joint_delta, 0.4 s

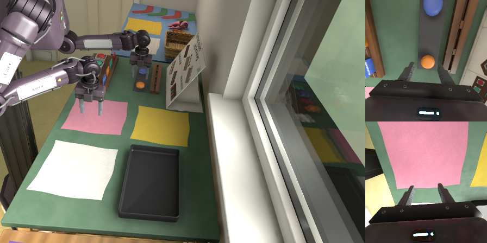R joints -34 25 -29 137 20 -96 -59, 229 -148 86, 0 0 -100, 97 -24 -1, 61. L joints 7 1 -11 97 11 -103 -104, 476 170 73, 0 0 -100, 97 -25 0, 61. Torso joints 795. Base. Camera 246 -1150 846, 29 74 -61, 96 -25 16

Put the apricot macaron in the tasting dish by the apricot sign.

R500500500500500500499500 L497486502434494570503500 B500500500
